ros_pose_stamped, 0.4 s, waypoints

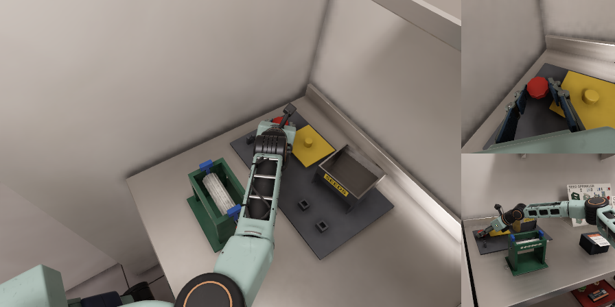R 785 260 41, 57 55 -61, 69 -72 -1, 50. Base. Camera 385 -168 723, 26 50 -83, 87 -50 -3
pose: {position: {x: 0.7849, y: 0.2602, z: 0.0413}, orientation: {x: -0.832, y: -0.334, z: -0.410, w: 0.169}}
gripper: {position: 0.0498}
base: {forward: 0.0000, left: 0.0000, turn_left: 0.000}

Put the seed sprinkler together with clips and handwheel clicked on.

pose: {position: {x: 0.7814, y: 0.2586, z: 0.0588}, orientation: {x: -0.834, y: -0.328, z: -0.411, w: 0.166}}
gripper: {position: 0.0380}
base: {forward: 0.0001, left: -0.0001, turn_left: 0.000}
